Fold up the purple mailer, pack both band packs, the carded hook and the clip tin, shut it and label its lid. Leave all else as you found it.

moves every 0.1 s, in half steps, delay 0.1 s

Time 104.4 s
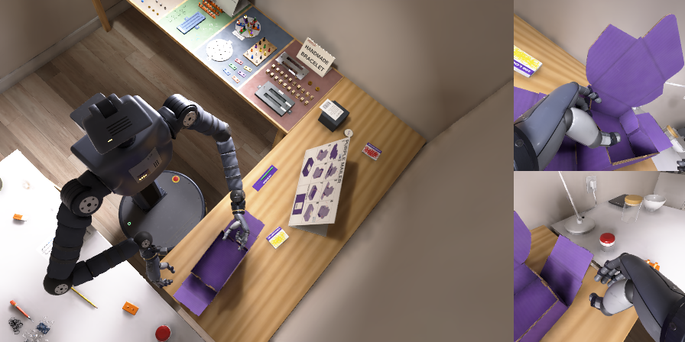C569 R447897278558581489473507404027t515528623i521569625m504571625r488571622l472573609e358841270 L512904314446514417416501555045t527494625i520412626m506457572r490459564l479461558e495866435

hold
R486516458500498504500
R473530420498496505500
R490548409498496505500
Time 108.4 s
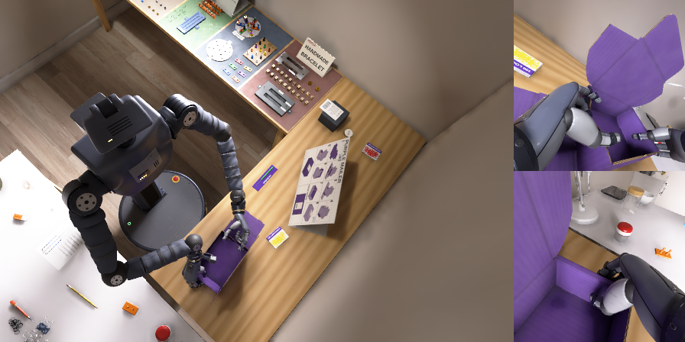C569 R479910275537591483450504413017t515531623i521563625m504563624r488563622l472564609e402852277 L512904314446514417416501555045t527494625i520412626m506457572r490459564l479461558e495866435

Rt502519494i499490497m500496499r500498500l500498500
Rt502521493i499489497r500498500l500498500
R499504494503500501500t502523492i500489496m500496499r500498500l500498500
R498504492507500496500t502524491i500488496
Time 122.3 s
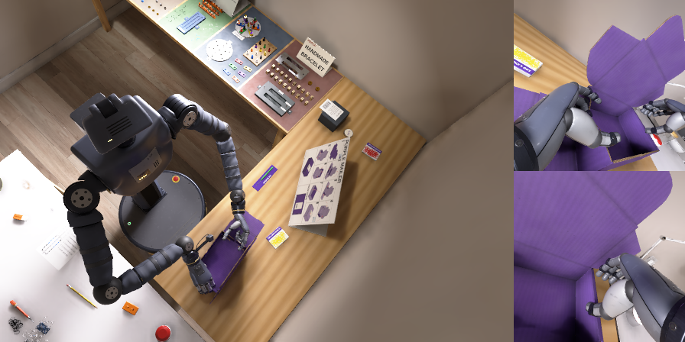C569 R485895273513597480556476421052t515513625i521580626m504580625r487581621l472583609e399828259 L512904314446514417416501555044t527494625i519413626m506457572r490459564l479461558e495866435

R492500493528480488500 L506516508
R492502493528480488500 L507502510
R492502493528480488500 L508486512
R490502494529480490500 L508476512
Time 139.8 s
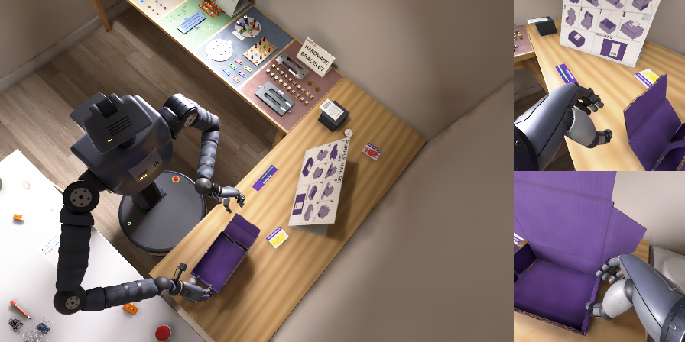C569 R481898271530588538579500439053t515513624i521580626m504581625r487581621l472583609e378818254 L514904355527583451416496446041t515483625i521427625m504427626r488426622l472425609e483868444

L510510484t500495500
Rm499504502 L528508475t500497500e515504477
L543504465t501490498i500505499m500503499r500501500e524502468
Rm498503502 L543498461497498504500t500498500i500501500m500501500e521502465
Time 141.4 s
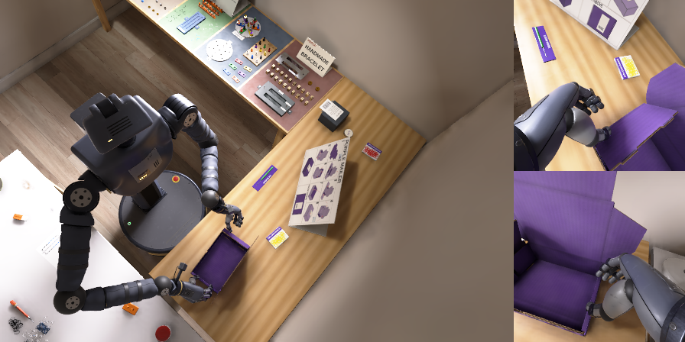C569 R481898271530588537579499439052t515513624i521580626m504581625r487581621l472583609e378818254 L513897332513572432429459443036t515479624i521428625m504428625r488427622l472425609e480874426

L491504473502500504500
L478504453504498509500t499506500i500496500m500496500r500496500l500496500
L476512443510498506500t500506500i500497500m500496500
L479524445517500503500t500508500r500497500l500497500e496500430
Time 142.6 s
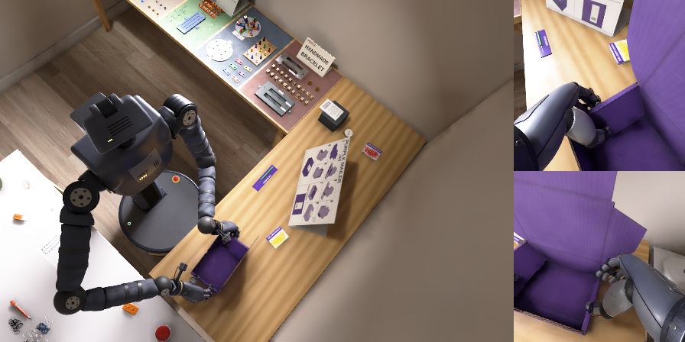C569 R481898271529588538579500439052t515514625i521580626m504581626r487581621l472583609e379818254 L510910318516588456431478431037t515479624i521428625m504426625r488429622l472427609e479873400

L502502495523490484500t501492499i500502500m500503500
Rt498501499 L503500496523490484500t501492499i500503500r500502500l501502500
Rt498501500m499501502 L504500498515492490500t501491499i500504500m500503500r500502500l501502500
Lt501490498i500504500m500503500r500502500l500503500
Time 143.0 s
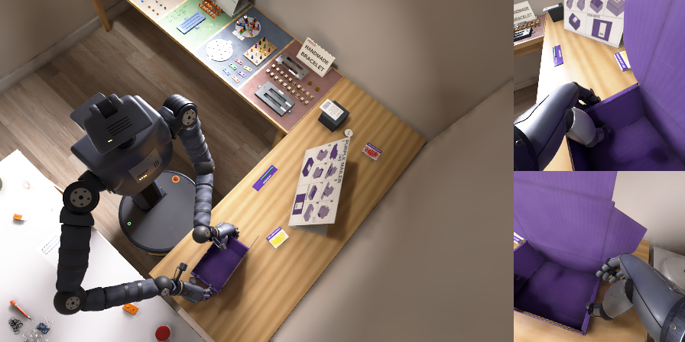C569 R481898271530588538579500439052t515514624i521580626m504581625r487581621l472583609e379818254 L511909318528591470434495425030t515475624i521431625m504429625r488431622l473429609e477871392

Rt497501500 L504502500t501489498i500504500m500503500r500502500
L504502500500500500500t501488497i500505499m500504499r500503500l500503500
R498526505 Lt501488498i500505499r500503500l500503500
L504502500t501488497i500506498m500504499r500503500l500503500
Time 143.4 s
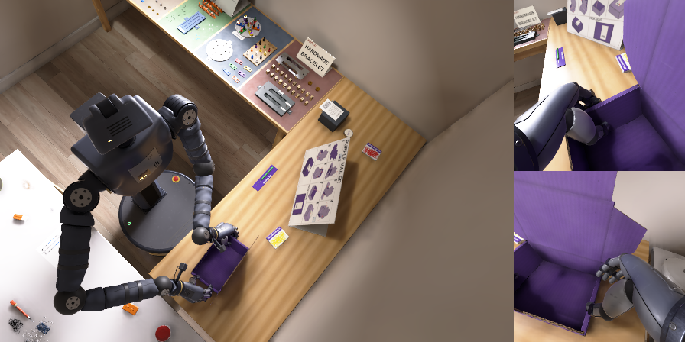C569 R481898271530588538579500439052t515513624i521580626m504580625r487581621l472583609e379818254 L511910318528591471434496425020t516469623i521434624m504433624r488435622l472433609e477871392

Li499507498m500503500e510498502
Lt501489497i499508498m500504500r500503500l500503500
hold
Li500508498m500503499r500502500
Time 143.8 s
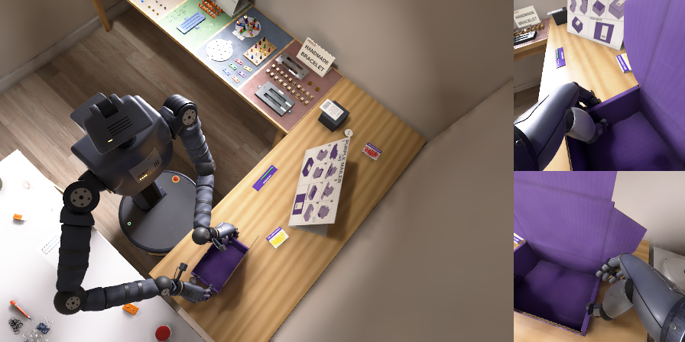C569 R481898271530588538579500439052t515513624i521580626m504580625r487581621l472583609e379818254 L511910319528591471434496425013t515465622i520436624m504437624r488438622l472436609e479870392

L504502498t501487496i500510497m500504499
L504502498t501486495i500511497
L504502500499500503500t502484495i500512497m500505499r500502500l500502500
Rt497501501m498502502 L504502500496500504500t502483494i500513497r500503500
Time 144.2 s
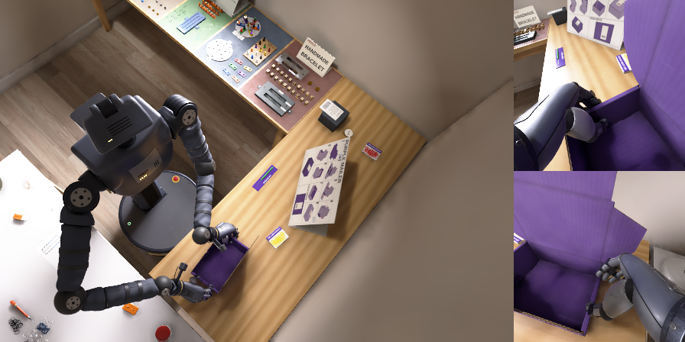C569 R481898271530588538579499439052t515513624i521580626m504580625r487581621l472583609e379818254 L511910319527591470434495425012t515464623i521437624m504438624r488438622l472437609e479870393

L504502500491500509500t502481493i499513496m500506498l500502500
L504502500487500513500t502479492i499515495m500507498r500505498l501502500
Rt497501500 L504502500485500514500t502478491r500505498
L502502499487500511500
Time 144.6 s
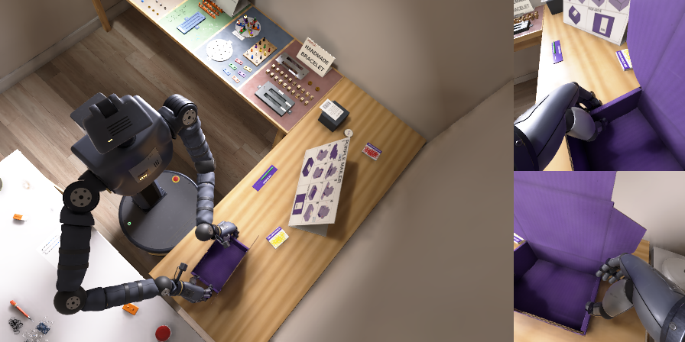C569 R481898271529588538579501439052t517514625i521580626m503582627r487581621l472583609e379817254 L512910319521590463436484425005t515460622i521440624m504440624r487441622l473440609e479872397

Rm501499499 L501502497492500506500t503480491i499514495m501507498r501504498l500502500
Lt504478490i499516494m501508497r501505498l500502500
Rt493500500m502498499 Lt504476489l500502500
Rt492499499 Lt505474488i500516494m500509497r500503499l500502500
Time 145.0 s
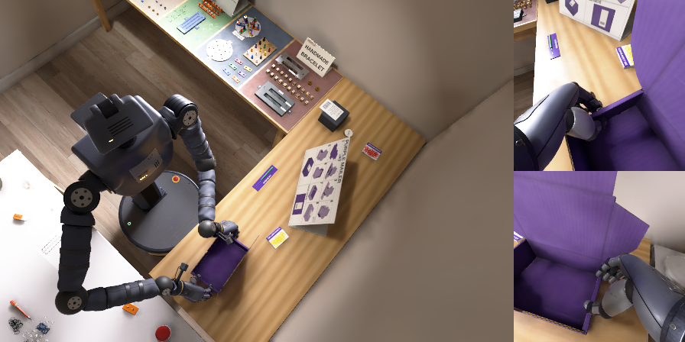C569 R481899271529588538579501438052t519514625i522580626m502582626r487581621l472583609e379818254 L512909319518590460436480426004t515461623i521442624m504441624r488442621l473442609e479872398

Rt491499499m503497499 Lt505473487i500517494r500503499
Lt505472486i499518493m500510496
Rm503496499 L499502494498502501500t505470485r501504499l500501500
Rt490499499m503496499
Rm504495499 Lt506468483i500519491m501510495
R497506504t489498499
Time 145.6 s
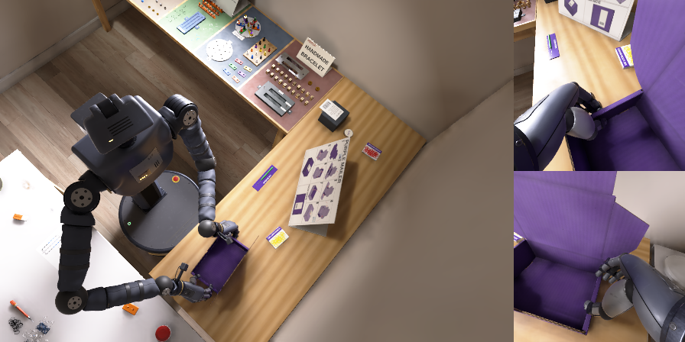C569 R481899271529588538578501438052t519514624i522580625m502582625r487581621l472583609e379818254 L512909319518589459436479426004t514461623i518442624m504442624r488442621l472444609e479872398

R497494504
R496492502501498502500t488498500i498501500m504495500
R496498497502502504500
R496508497504502503500t489499500
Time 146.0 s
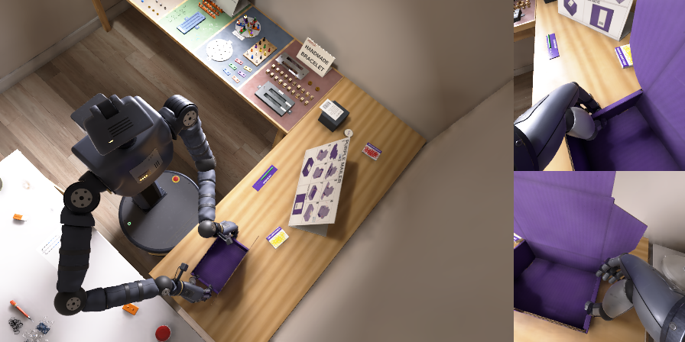C569 R480898271528588538577503436052t516513625i521580626m503581625r487581621l472583609e379817254 L512909319518589459435479427004t514461623i516443624m505442624r488442621l472444609e479872398

R497516499i498501499m504496500
R496522500501498502500t490499499 Lt507467482i504520492m500510496r500503499
R496526500
hold
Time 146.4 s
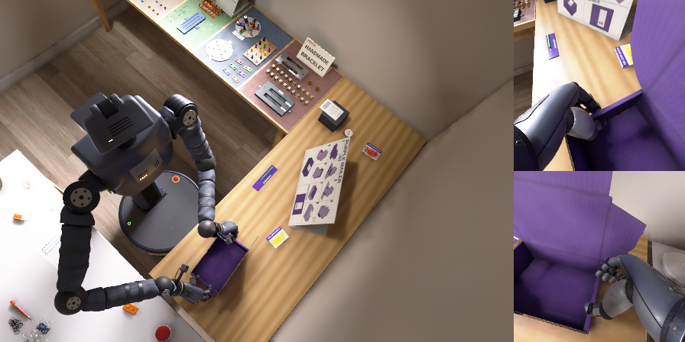C569 R481899270529588539577503436053t517512625i522579625m504579624r487581621l472583609e379818254 L512909319518589459435479427004t514461623i516443624m504442624r488443621l472444609e479872398

hold
Rt489501498i496503500m503498501 L502504499t507469484i504518492
Rt489502499i496504501 L503504501t504478490i503514494m500506497r500502500
Rt489502499m503498502 L506502504t501492497i500504498m500502499r500501500
Ri495504501m503499502 L510502502t498500500i496499500m500499500r500499500l500499500
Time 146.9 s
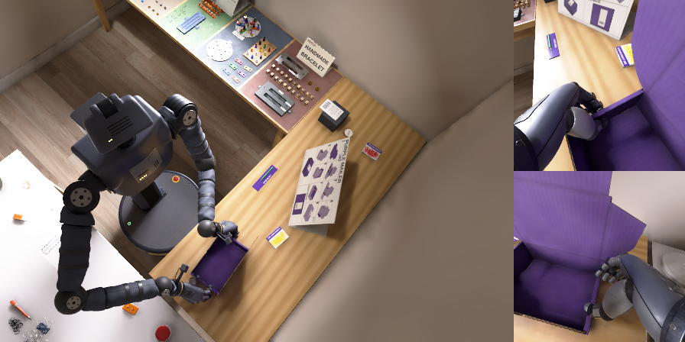C569 R481899271529587539577503436053t517512624i522579625m504579624r487581621l472583609e379818254 L511910319518589459435479427005t516462623i521443624m504443624r488443621l472444609e478872399

Rt489502499i495504500 L510502502t498501499i498498500m500497500r500497500l500498500
L509502504t499499499m500498500r500498500
Rt489502499i494504500 L509502504t500499499i498497500m500497500r500497500l500497500
Rm502499502 L509500504503500501500t501503499i498494500m500495500r500494500l500493500
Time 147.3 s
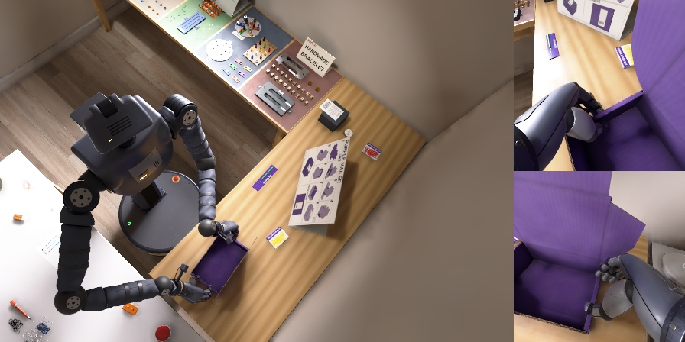C569 R481899271529587539577503436053t517512624i522580626m504580625r487581621l472583609e379818254 L512910320518589458435479427012t513467624i518441624m504441624r488441621l472442609e479872400

Rt489502499 L511498504509506496500t501506500i501493501m500494501r500492500l499489500
Rt489502499 L513496500517512489500t502505500i502495501m500495501l500492500
R496526500i493504499m503499501 L512496496522518487500t502506500i502494501m500494501r500494500l500492500
L510494493526520485500t502504500i503495500r500495500l501495500
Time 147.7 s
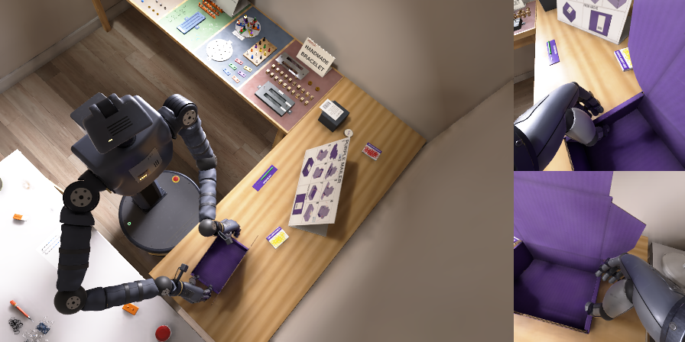C569 R481899271529587539577503436052t516513624i522580626m503580626r487581621l472583609e379818254 L514909321520592465430488429026t514476624i518435625m504434625r488433621l472432609e481871398

Rm504499501 L510492493528522484500t502505500i502494500m500495500r500495500l500494500
L509494491526522485500t501505500i502495500m500495500r500496500l500495500e525486483
Rt490502499 L509494491526522485500t500503500i501495500m500495500r500496500l500496500
L509494491526522485500t499502500i501495500m500495500r500495500l500496500
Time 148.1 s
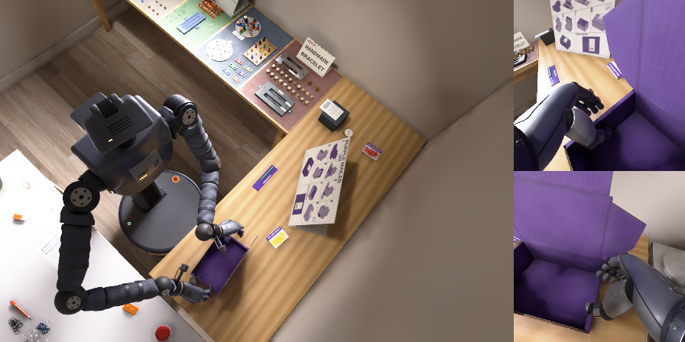C569 R481899271529587539577503436053t516513624i522580625m503581626r487581621l472583609e379818254 L516907320526594479420509441039t516482624i521428625m504428625r488427621l472425609e486868395

L508492489528520484500t499501500i500496500m500496500l500496500
Ri493503500 L507492487528520484500t499503500i500496500m500496500r500495500l500495500
Rm505499500 L507492487526522485500t500502500i500497500m500496500
Ri492503500 L507494487526522485500t500503500i500497500r500496500l500497500
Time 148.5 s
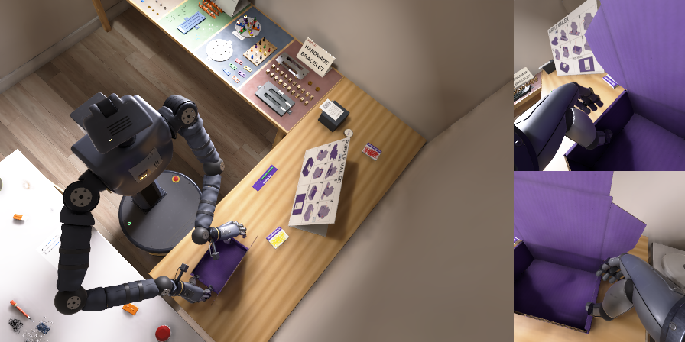C569 R481899271529587539577503436053t516513624i522580625m503581626r487581621l472583609e379818254 L517905319535593493414530458048t515485624i521423625m504422625r488422621l472420609e489866391

L507494487526522485500m500498500r500498500
Rt490502499m506498500 L504496485526522485500
L503496483526522485500i500499500
Ri492502499 L501496484526522485500e513486482
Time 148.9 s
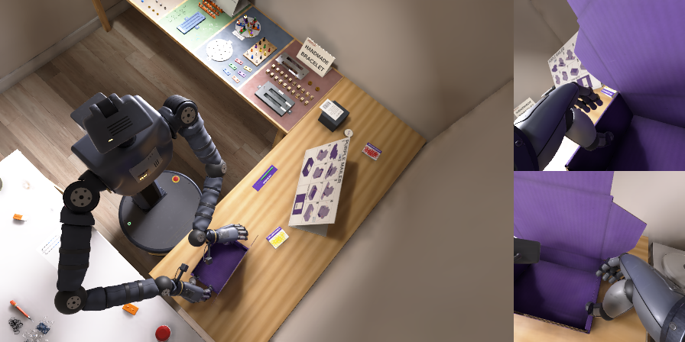C569 R481899271529588539577503436053t516513624i522581626m503581625r487581621l472583609e379818254 L518903317546589504413546480054t515489624i521420625m504420625r488419621l472418609e491864388

L499498485528520484500
L499500485528520484500t500498500
L499498485526522485500
Ri491502499m507497501 L497500486525522487500
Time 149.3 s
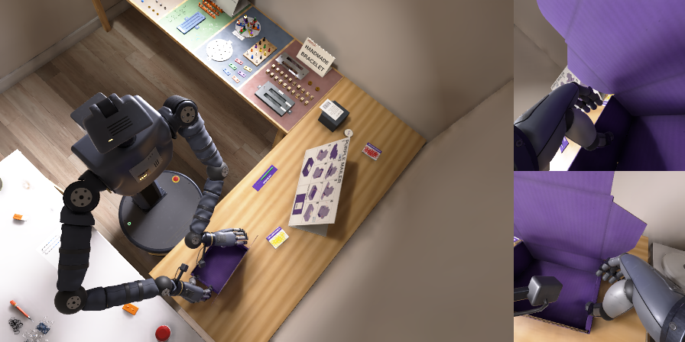C569 R481899271529588539577503436053t516513624i522581625m503581625r487581621l472583609e379818254 L518902315558581513418558504054t515489624i521420625m504420625r488419621l472418609e493861384

Ri491501499 L499502489521520496500t499497500
L501506493517518507500
L504510498513514521500t498496500
L504512504508512530500
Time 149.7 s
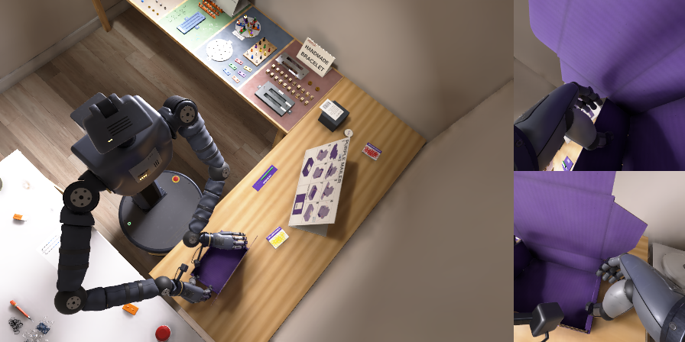C569 R481899271529588539577503436053t516513624i522581625m503581625r487581621l472583609e379818254 L518902313560578516420556524053t517487624i521419625m504420625r488419621l472418609e496860386

Rm507497502 L504510509506520526500
Ri490500499 L505512511505528520500t496498500e541494546
Rm508496502 L504516509505524515500t493499500i502504500
L506520508506514513500t490500500i502506500
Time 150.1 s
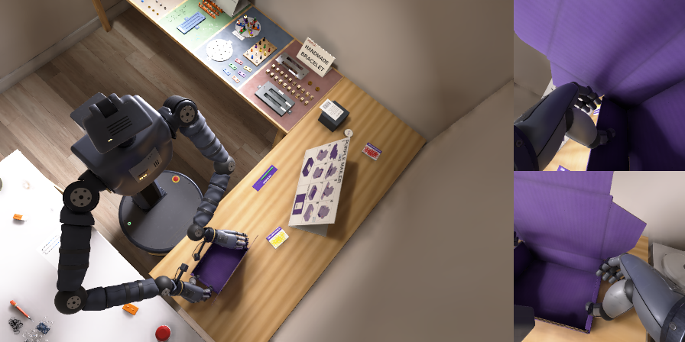C569 R481899271529588539577502436053t516513624i522581625m503581625r487581621l472583609e379818254 L518902314549587511417542537052t523485624i519415625m504420625r488419621l472418609e503859394

L507526505509504513500t487501500i502508501
L506530504512498514500t485502500i503509501
Ri490499499 L507534505511498513500t483502499i504511501
Rt490501499m508495502 L511536508511498513500t483503499i505513501
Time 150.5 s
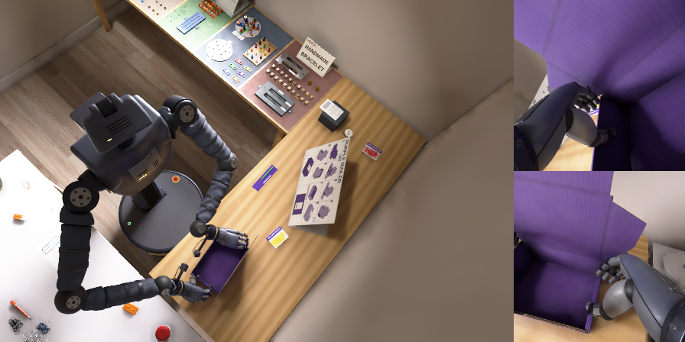C569 R481899271529588538577502436053t516514624i522582625m503582625r487581621l472583609e379818254 L517903314544589511416537539053t521484625i516413625m504420625r488419621l472418609e503859394

L511536508t482503499i506515501
Ri489498499 Lt487503499i506509501
Rt489501499m509495502 Lt493503499i505507500
Ri489498499 Lt495503499i504505500
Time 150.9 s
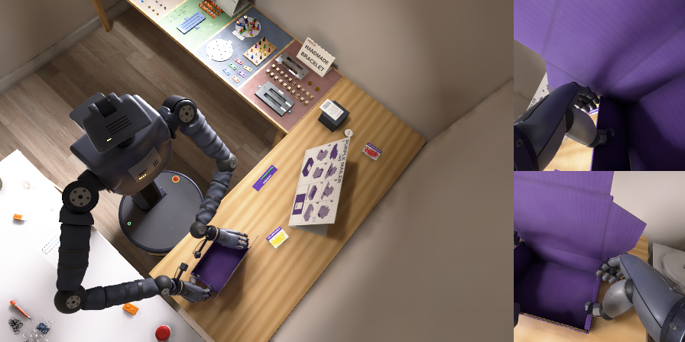C569 R481899271529588538577502436053t517513624i522581626m503581625r487581621l472583609e379819254 L517903314544589512415537538053t520484625i517412625m504420625r488419621l472418609e503859394

Lt495503500
Li504509501
Ri489498498m509495501 L510532506508500507500
L506522504504498498500i504509502
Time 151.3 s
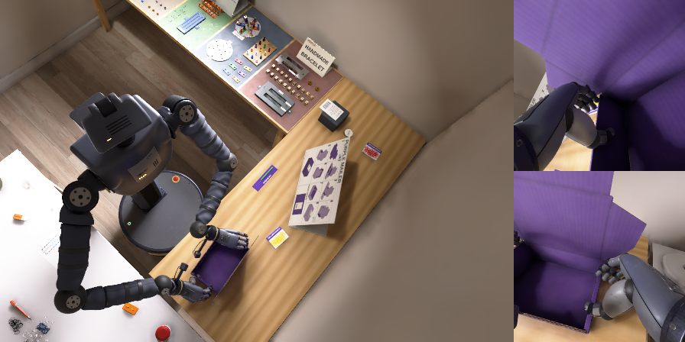C569 R481899271529588538577502436053t517513624i522581626m503581625r487581621l472583609e379819254 L517903315543589512415536539055t520484624i517410624m504420625r488419621l472418609e503859394

L504512498499496489500
Ri488498498 L501502493495494482500
L498496492495494482500i503506501
Rt488503499 L496500493500498496500t496495499i502501500m500501500
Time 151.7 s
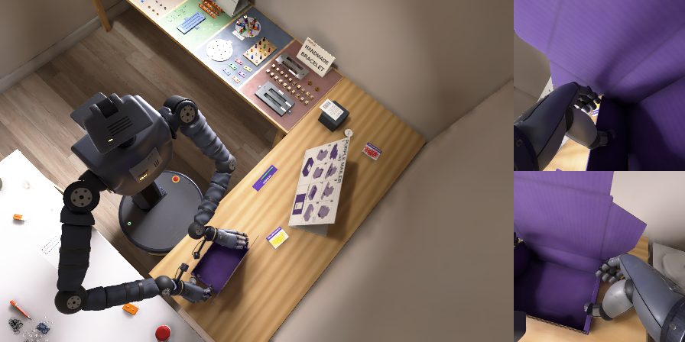C569 R481899271529588538577502436053t517512624i522579625m503579625r487581621l472583609e379818254 L517902314553584511419547534056t519488625i520415625m504420625r488419621l472418609e500860391

Rm510497502 L500508496504502509500t497491499i501502500m500502500r500502500l500502500
Rt488504499 L504516498508504516500
Ri487500499 L504518500509504518500t498493500i501504500r500499500l500499500
L505526502509502518500t498494500i501507500
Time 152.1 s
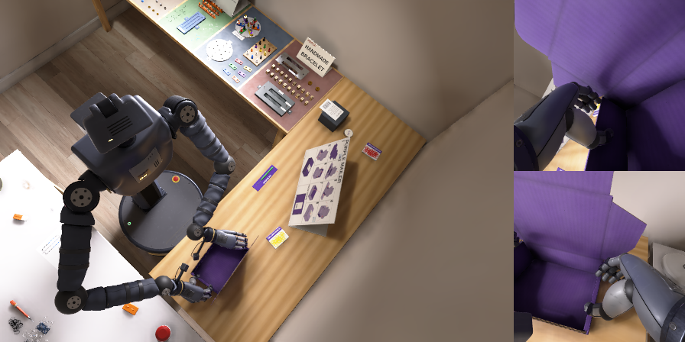C569 R481899271529588538577502436053t517512625i522580625m504580625r487581621l472583609e379818254 L517902314549586512417543535050t518482624i519413625m504421625r488421621l472419609e500860392

L508532503509502518500t498495499i502509500e509498504
Rm510496501 L509536504511500517500t499495499i503511501m500501500
Ri487498498 L512538505510500515500t499499500i503511501
L513538504509500513500t499503500i504511501m501500500
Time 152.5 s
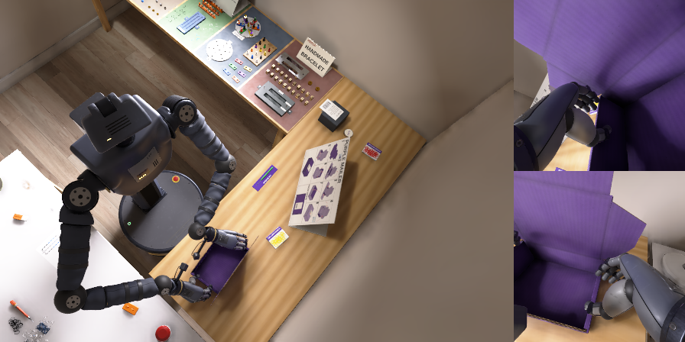C569 R480899271529588538577502436053t517514625i522581626m504581625r487581621l472583609e379819254 L516902314544589513415537537046t516476623i517409624m504422625r488419621l472417609e502859392

Rt487502498i487497498 Lt499505501i504511501m500499500
Rt486501498m510495501 L512538505t499506500i504511501
Lm500499500
Ri487497498m510495501 Lt498504500i504512502
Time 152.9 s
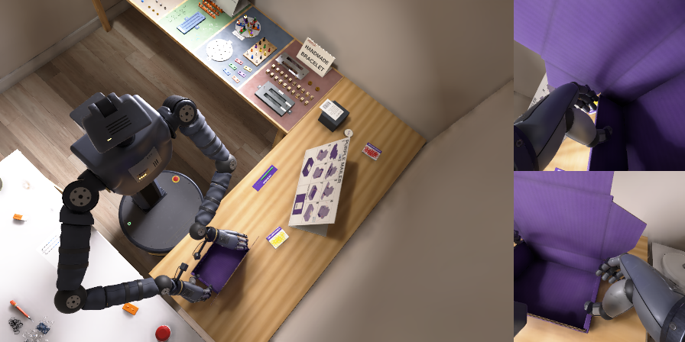C569 R480899271529588538577502436053t518514624i522581626m504581625r487581621l472583609e379819254 L517903314543589513415536537053t517481624i517405624m504421625r488419621l472417609e502859392

Lt498501500i504514502
Ri487496498 L509530504t499496500i504516502m500501500
Rt485501499 L504522504504498500500t499491499i504519502m500502500
Rm510495501 L502512504499498489500t500487498i504522501m500503499
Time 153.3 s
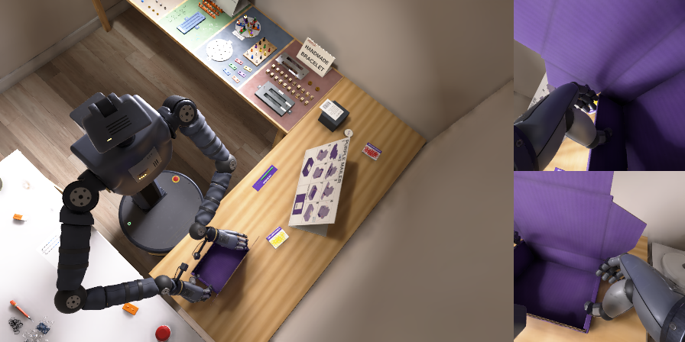C569 R481899271529588538577502436053t518513624i522580625m504580625r487581621l472583609e379819254 L517903314545588513415538537053t517481624i518405624m504422625r488419621l472417609e501860392

Rm510495501 L498502501496498487500t499489499i503521501
Rt485503498 L494494501496498487500t497495499i502517500m500501500
L496502500501500497500t497502500i501510500m500499500
Rt485504498m510497501 L500512500505504511500t496506501m500498501
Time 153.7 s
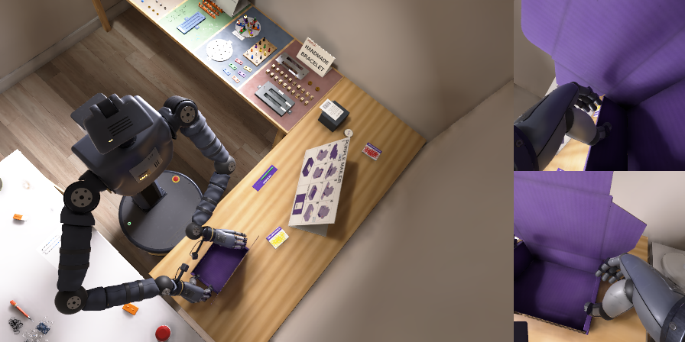C569 R481899271529588538577503436053t517512625i522579625m504580625r487581621l472583609e379818254 L516902314553584510419547534037t518473623i520420625m504423625r488419621l472417609e500861392

L503518501508506516500t497508501
Ri487498498 L504526503511506517500t498507501i501503501m500498501
L506532504511504517500t498505500i501504500
L509538504512504519500t499504500
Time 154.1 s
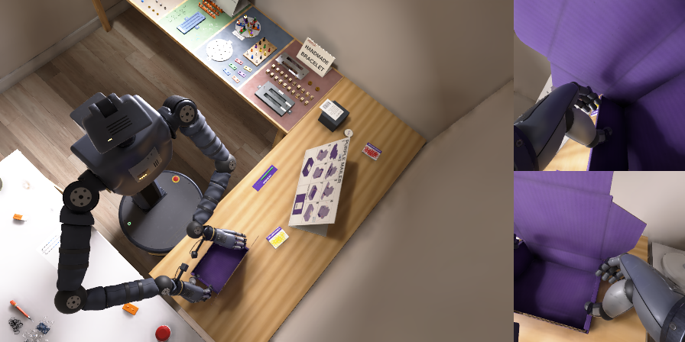C569 R480899271529588538577503436053t517514624i523581625m504581625r487581621l472583609e379818254 L515902314547588511417539539049t516482624i519415625m504421625r488419621l472417609e501860393

Rt484503498 L511540504511504517500t499505500i502506500m500499500
Rt484502498 L512542505511502517500i503508501
Li504510502m501499500
Ri487495499m510494502 Li504511502
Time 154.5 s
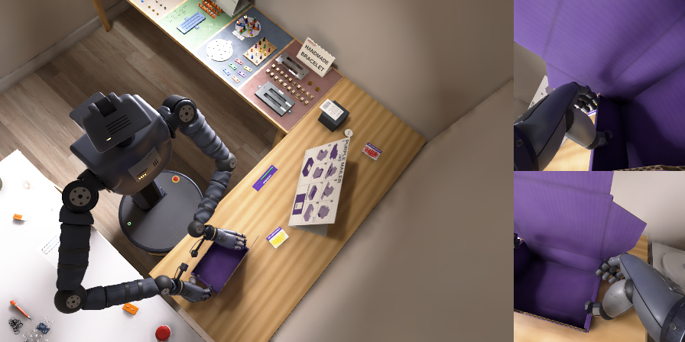C569 R480899271529588538577503436053t517514624i523582625m504582625r487581621l472583609e379818254 L515903314543589511416535542055t515486624i517413624m503420626r488419621l472417609e502860394

Li505513502
Rt483501498 Li505515501
Ri487494498m510493501 Li506516501
Rt483501498 L513544504i506517501m501500499
Ri488494498m509493501 L513542504510498511500i506518501
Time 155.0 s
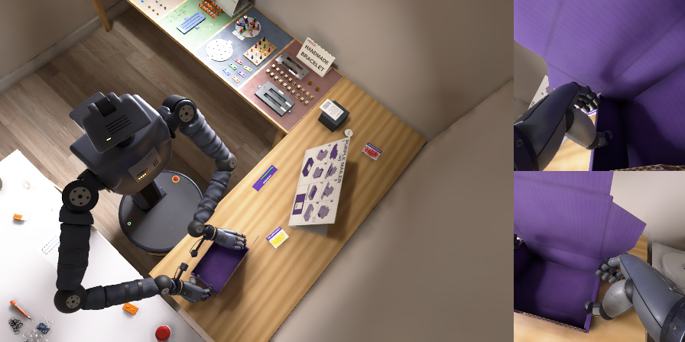C569 R480899271529588538577502436053t517514624i523581626m504581626r487581621l472583609e379819254 L515902314544589511417536542055t515487624i517414625m504420626r488419621l472417609e502860394

Rt483501498 L514534502506494504500i506519500m501499499e498500496
Rt483501498 L514526502502488495500i505520500e493500490
Ri488494498 L514516502499486489500i503519499
L513506500497484490500i501517499m499500501
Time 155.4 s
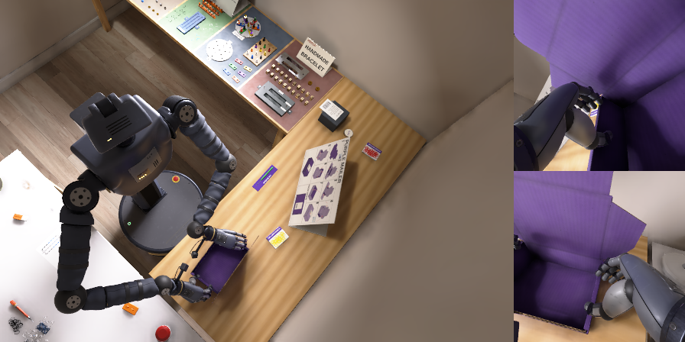C569 R481899271529588538576502436053t517512625i523579626m504580625r487581621l472583609e379819254 L516902314550586511418544536052t515487624i524420626m505419624r488419621l472417609e501860391

Ri488496498 L511498495500478496500i500514498
Rt483504498 L506490490503470501500i499510498
Rt483504498m509497501 L503484487504466507500i499504499
Rt484505498i487498498 L499482485502468508500i499498500
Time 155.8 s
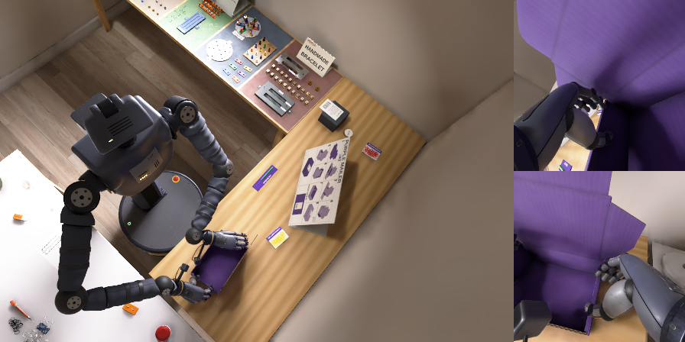C569 R481899271529588538577503436053t516511624i523578625m504579625r487581621l472583609e379818254 L517900313551584519415547521046t515487624i525434625m504419625r488419621l472417609e496859384

L499488489503480505500i498489501
Rt485505498m510497501 Li497488501
Ri487498498m510498501 Li497490500
Li498495500
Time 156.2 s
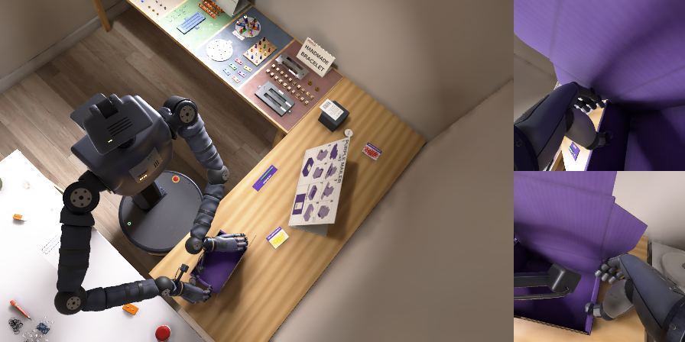C569 R481899270529588538577503436052t515512624i523579625m504579625r487581621l472583609e379818254 L517898312546585526411544511051t515487624i522423626m504419625r488419621l472417609e493858380

Rt486505498i487498498
hold
Ri487498499m510498501 L500504496
Rt487505498
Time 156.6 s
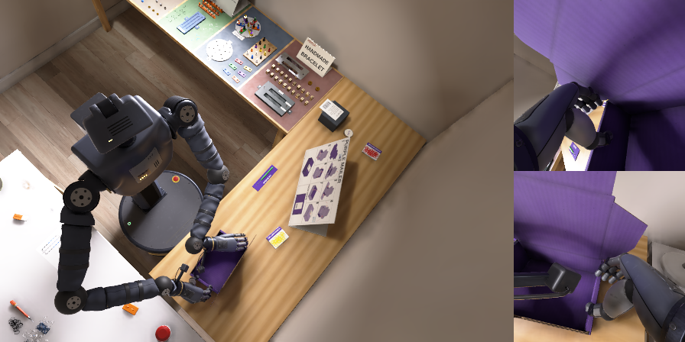C569 R480899271529588539577503436053t515512624i523580625m504580625r487581621l472583609e379818254 L517898312546585526411544511052t515487624i521420626m504419625r488419621l472417609e493858380

Ri487498499
Rt487505498
hold
Rt488505498i487499498
R485506496 L504484503
